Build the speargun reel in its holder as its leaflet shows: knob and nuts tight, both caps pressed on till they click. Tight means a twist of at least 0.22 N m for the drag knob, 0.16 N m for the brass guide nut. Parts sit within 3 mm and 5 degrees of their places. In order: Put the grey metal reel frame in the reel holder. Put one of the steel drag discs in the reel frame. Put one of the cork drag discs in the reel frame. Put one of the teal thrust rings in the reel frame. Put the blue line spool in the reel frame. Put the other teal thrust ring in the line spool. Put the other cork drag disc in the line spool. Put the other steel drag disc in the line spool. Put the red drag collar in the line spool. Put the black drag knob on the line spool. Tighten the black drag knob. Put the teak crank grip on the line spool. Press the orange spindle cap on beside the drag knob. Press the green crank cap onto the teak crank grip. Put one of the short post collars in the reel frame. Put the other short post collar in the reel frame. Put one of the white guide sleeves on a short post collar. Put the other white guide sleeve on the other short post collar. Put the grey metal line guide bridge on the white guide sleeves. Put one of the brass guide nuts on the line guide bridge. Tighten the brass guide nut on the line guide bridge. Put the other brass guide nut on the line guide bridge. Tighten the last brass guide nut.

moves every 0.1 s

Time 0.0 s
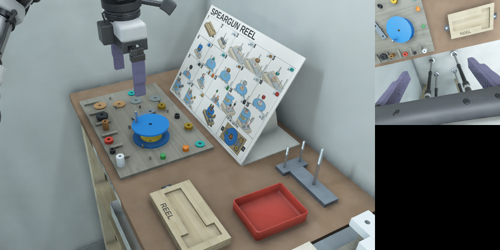C536 R471595416500600500545500410110e401564468

hold
B501497504
B503490513
B507480525
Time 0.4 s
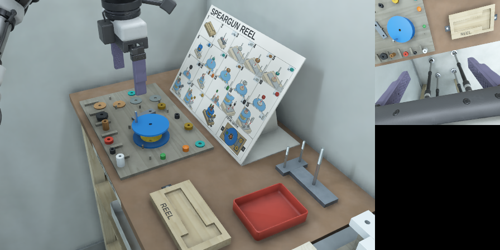C536 R471595418500600500547500412110e401564468

B510472536
B513466543
B513464546
B513466544
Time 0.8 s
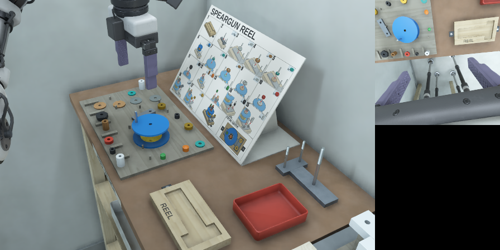C536 R474595423500600500557500418110e399564464

B510471538
B507479527
B504489514
hold
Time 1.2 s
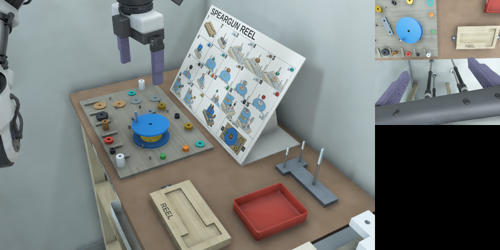C536 R476595426500600500562500422110e397564462

hold
hold
hold
hold
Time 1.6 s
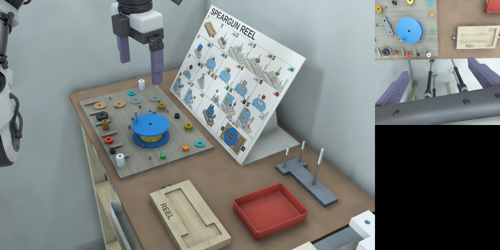C536 R476595426500600500562500422110e397564462

hold
R514504498500500500460
R530508496500500500460
R548513494500501500460
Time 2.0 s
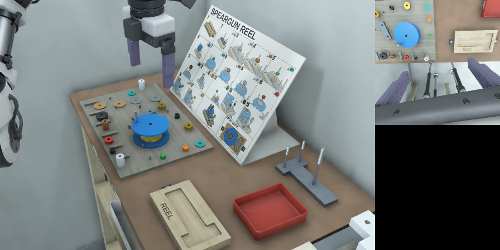C536 R483597425500600500562500422102e402563462

R557516493e559507505
R563518492500501500460e566512503
R565519491500501499460
R565519491500500499466
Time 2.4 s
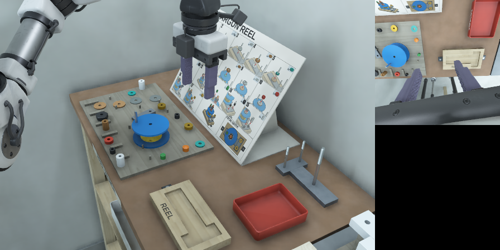C536 R505603421499600500561501421062e427565462

R565518491500500499500
R565518492
R565518492500501499500
R565519491
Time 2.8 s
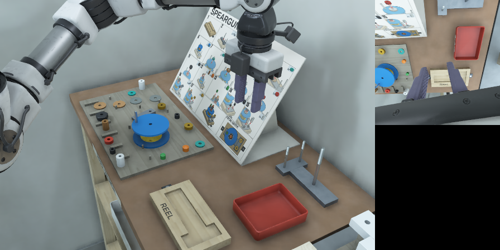C536 R534611417499600500561500420036e450569455

R565519491501501499500
R565519491501501499500
R564519492
R563520492500501499500e550515454
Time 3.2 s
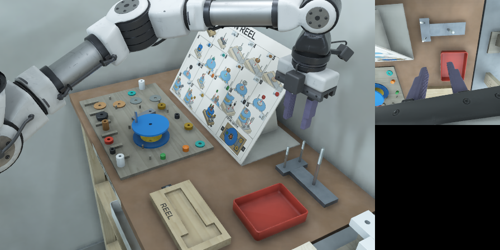C536 R560618413499600500560500420036e472575441

R557522493e546514451
R540524495
R520525498
R507517501
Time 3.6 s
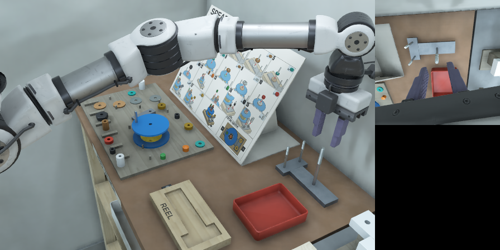C536 R574627411499600500559500419036e485581426

R502507500
hold
hold
hold
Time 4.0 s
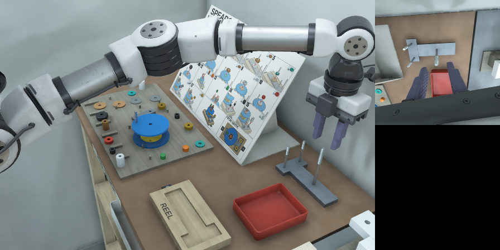C536 R574628410500600500559500419036e485582426

R500513501
R500527501
R500539501
R500541501
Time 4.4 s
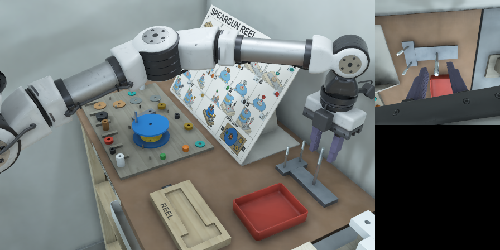C536 R574639411500600500559500419036e485586428

R500534501
R500524500
R500512500
hold
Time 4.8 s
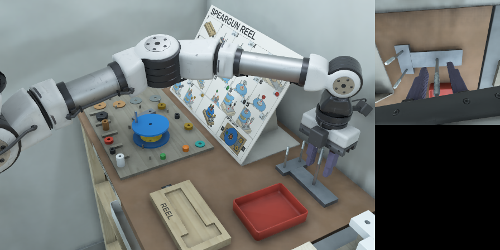C536 R574648411500600500559500419036e485591430

R500500500
R500500500500500500464
hold
R500500500
hold
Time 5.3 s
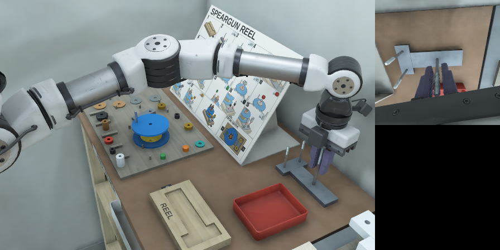C536 R574648411500600500559500419010e485591430

hold
hold
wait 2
R500486500
R499471500501499500500
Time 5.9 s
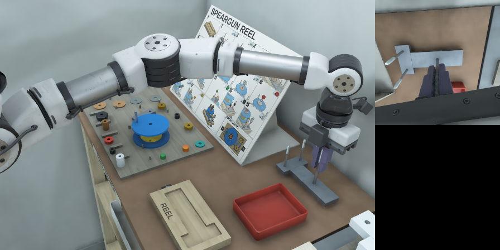C536 R574645411500600500559500419008e485590430

R495458498501493500500
R488457496500485500500
R477461493500472500500
R467466491500461500500
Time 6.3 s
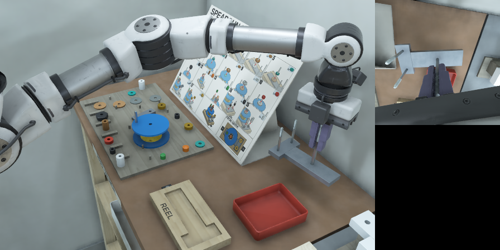C536 R567629409500600500579500439008e482581432

R461469489500454500500
R459470489500452500500
R459471488500452501500e473479517
R460472488500452501500e476488517
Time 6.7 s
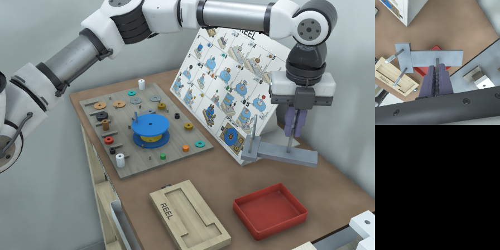C536 R551618405500600500600500501008e470571441

R460477488500452501500e476492517
R460484488500452501500e476494517
R459492488500452501500e475496517
R460500488500452500500e477501517
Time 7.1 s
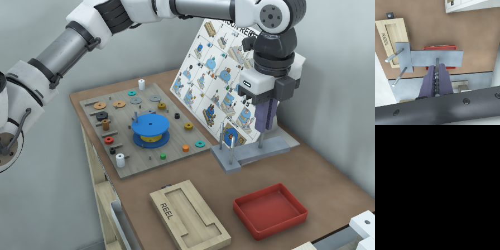C536 R535612401500600500578500563008e460568448

R460508488500451500500e477503517
R460515488499451501500e479508517
R459521488499452501500e479509517
R459526488499452501500e481513517
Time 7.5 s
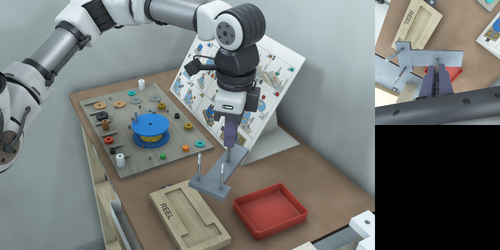C536 R518619396501600500521500598008e451570455

R460528488500452501500e482512515
R460529488499452501500e481508512
R462528488499454500500e484513512
R466527490500459500500e486510510
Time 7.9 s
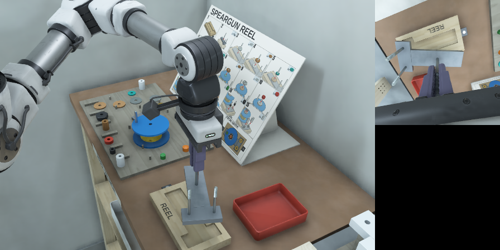C536 R503631392501600500457500590008e444574461

R477527493500472501500
R488526496499485501500
R496516498
hold
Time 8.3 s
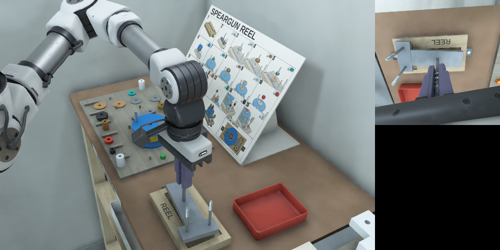C536 R498640391500600500440500580008e442577462

R500499500
hold
hold
R500502500501496499500
R500506500501492498500
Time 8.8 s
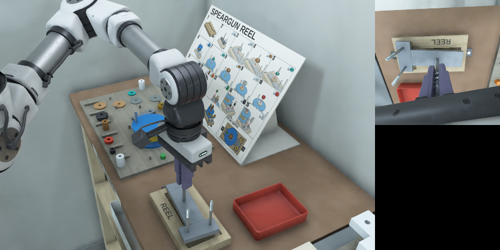C536 R498641391501600500438500578008e442577462

R500508500501492499500
R500508500500495499500
R500507500
R499506500
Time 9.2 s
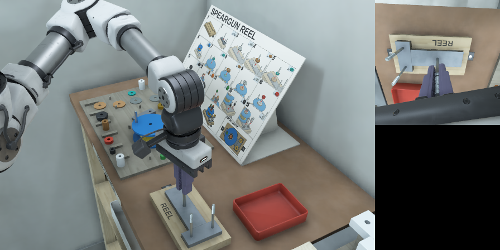C536 R498644391502600501433501574008e442577462

R500504500
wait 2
R500500500
hold
R500501500499500500523
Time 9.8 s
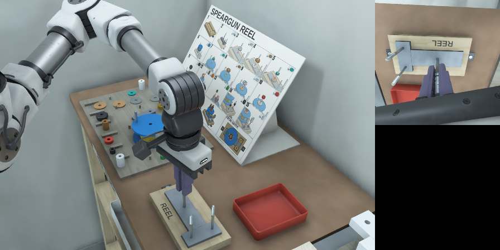C536 R498645391502600501433500574008e443577462

hold
hold
hold
hold
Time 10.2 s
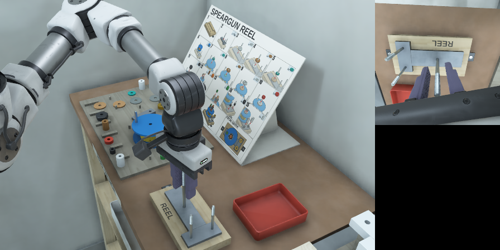C536 R498645391501600501433500574031e443578462

hold
hold
hold
R500487500
R500472500
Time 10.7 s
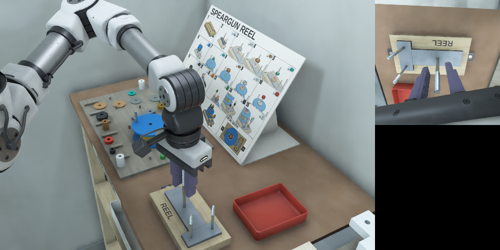C536 R498642391502600500433501574031e442577462

R500457500e494486497
R499453503501500500519e497499501
R495464515501499499500e487506507
R490481529502498498500e473507511
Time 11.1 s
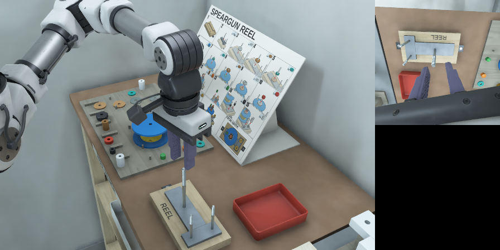C536 R497626394503600501433501574031e439575463

R484496545503497497500e455508515
R481505554504496496500e446513515
R479509559505496496500e441516513
R479510559505496496500e441518509
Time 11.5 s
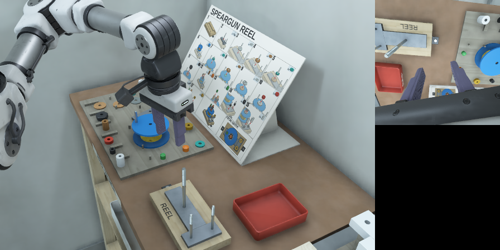C536 R491628413508600506429501571050e419580469

R479509559505496496500e442519505
R479510559505496496500
R479510559506496496500
R480510558506496496500
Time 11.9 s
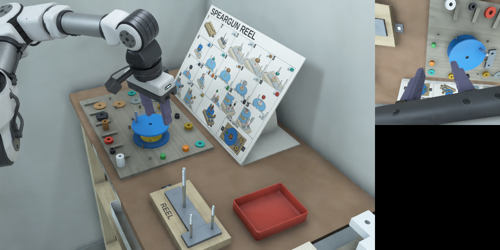C536 R482632440514598515425500566050e396588470

R480509558506496496500
R479509559506496496500
R479509560506496496500
R479510559505496496500
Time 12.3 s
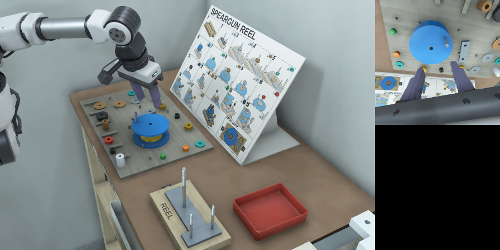C536 R475635461518596522422500563050e377594466

R480510559505496496500
R479510559506496496500
R479509559506496497500
R480510558506496497500
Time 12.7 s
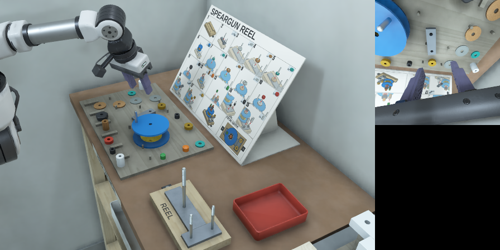C536 R466639488521593530419500558050e366600462

R481512556506496496500e487518493
R483515551505496497500
R488519534504498498500
R495521516502499499500
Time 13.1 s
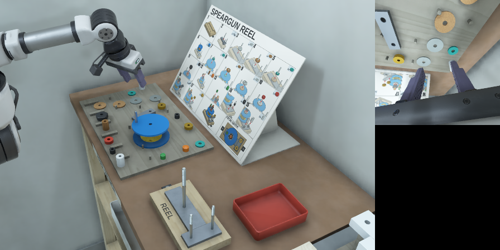C536 R460646506524590536416500555050e361607459

R500514504
hold
R501500500
hold
hold
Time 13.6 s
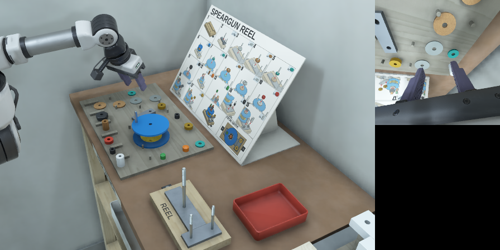C536 R461649507524590536416500554050e361609459

R500500499499508501500
R500500499498518502500
R500499498497529504500
R501499497497536506500
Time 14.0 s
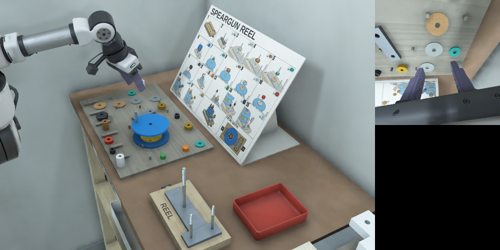C536 R461648506529592526435499576050e360609458

R501499497497541507500
R501499497498542508500
R501499497499542508500e514499509
R502499497501542508500
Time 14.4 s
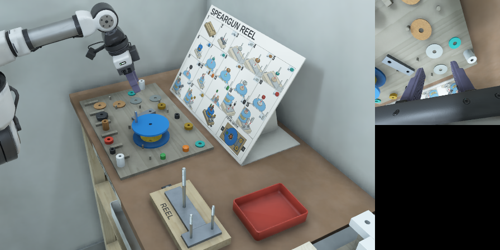C536 R461648505528596507488496599050e364608460

R501500497501540507500
R501499497502537507500
R500500498502529505500
R500500499502520503500
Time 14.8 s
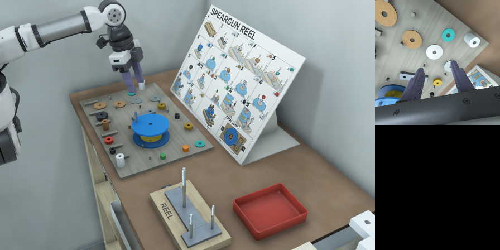C536 R461648504521598498534494594050e369606463

R500500499501511502500
hold
hold
hold
R500501500498500496500
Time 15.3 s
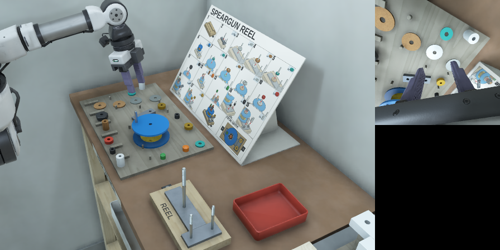C536 R461648503520598498540494591050e370606464

R500501500495500492500
R499502501493499489500
R500502500492500488500
R500505500492500489500
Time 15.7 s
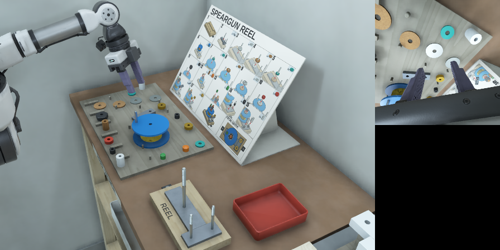C536 R461648504530595491539496592050e367612462

R500509500493500491500
R500518500496500495500
R500526500
R500525500500500499500
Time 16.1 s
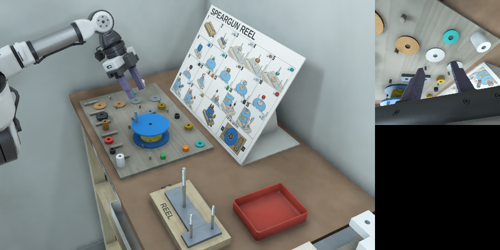C536 R461655504540590483539500592050e366619461

R500518499
R500509500
hold
hold
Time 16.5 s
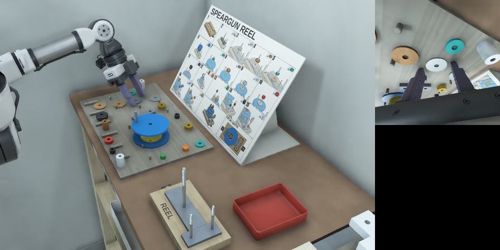C536 R461660504541590483539499592049e366622460

R500500500500500501460
R500500500500500500460
R500500500500500500460
hold
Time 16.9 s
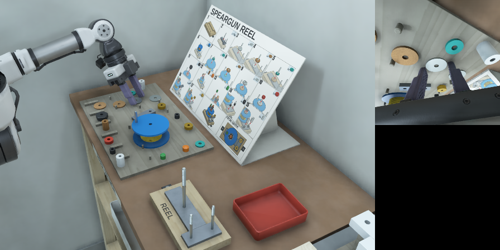C536 R461660504540590483539500592038e366622460

R500501500500500500460
hold
hold
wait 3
R500487499
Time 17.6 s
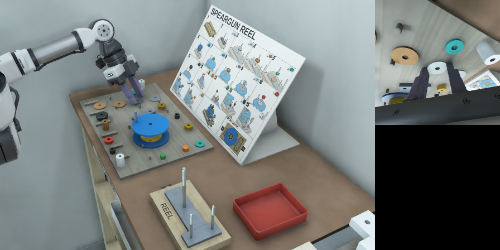C536 R461660504541590483539499592035e366622460

R501473496
R506465483500503500500
R512468467500505500500
R517473452500507500500
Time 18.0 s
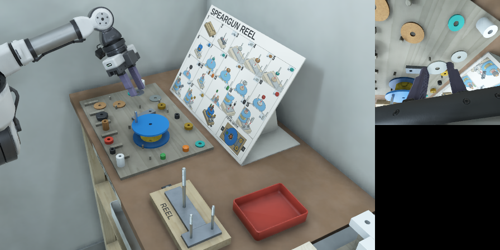C536 R463650499540590483541499591035e365616461

R518477445500508500500
R519479442500509500500
R520480441500509499500
R521481441500509499500
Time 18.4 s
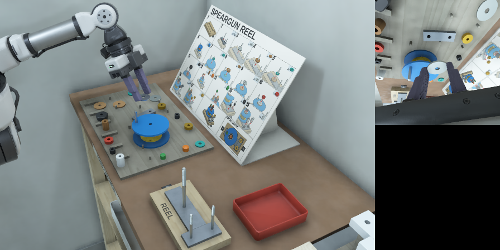C536 R470639474538590479552498585035e365613461

R520481441500509499500
R520483440499509500500
R520483440499508500500
R520485440500508499500
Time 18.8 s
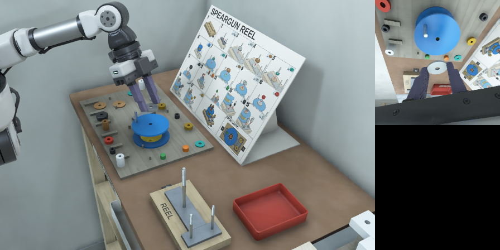C536 R478633450535590475562498579035e371608464

R520485440500509499500
R520486440500509499500
R521487440499509499500
R521488440500508499500
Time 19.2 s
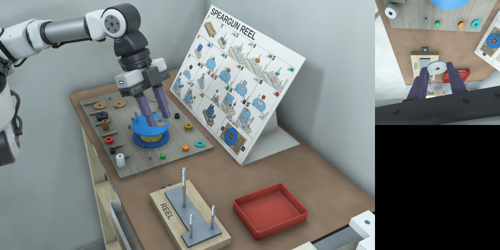C536 R485627425533590471571497570035e384601469

R521488440500508500500
R519489442500508500500
R517491447499508499500
R513499462499506499500
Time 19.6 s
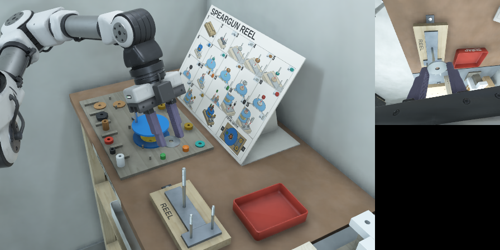C536 R492623402529590468578497562035e404592472

R508507478
R503508492500501500500
R501504498
hold
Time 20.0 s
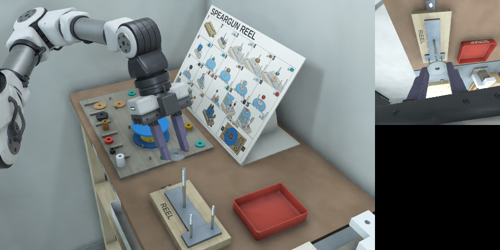C536 R494625396529590467580497560035e409591472

hold
hold
R505503494500500499500
R509505487501500499500
R511508485
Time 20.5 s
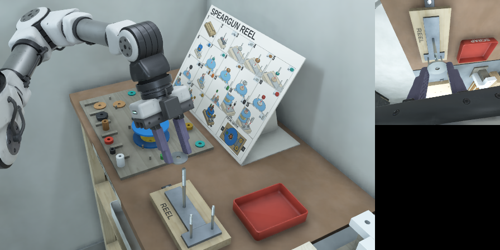C536 R495626395529590467580496560035e412590472

R509509489501500499500
R505509494
R501507498
R500505499
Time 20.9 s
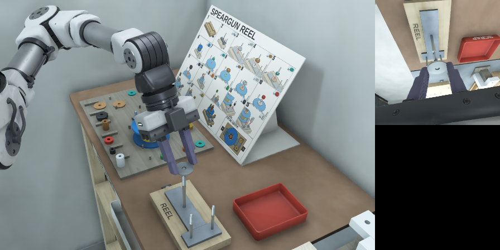C536 R498629390530590468580495560035e416590472

R500502500
hold
hold
R500513500
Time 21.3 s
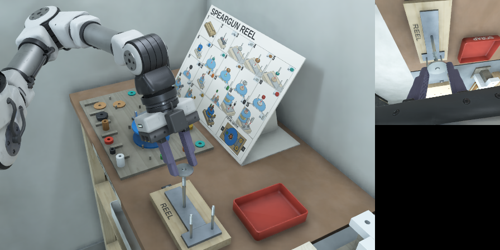C536 R498630390530590468580495560035e416590472

R500526500
R500538500
R499541500
R499542500
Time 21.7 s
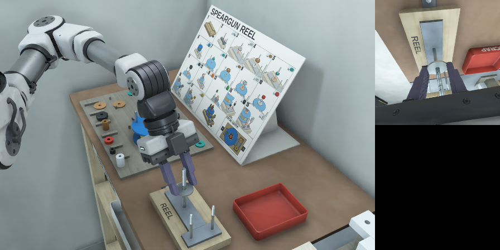C536 R498645391530590468580495560035e416596472

R499538500
R500529500
R500518499500500500514
R500508500500500500510
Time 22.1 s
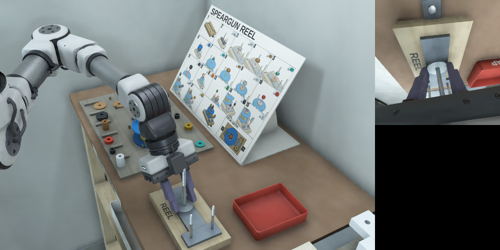C536 R498656391530590468580495560035e416601473

hold
hold
R500501499
R500500500
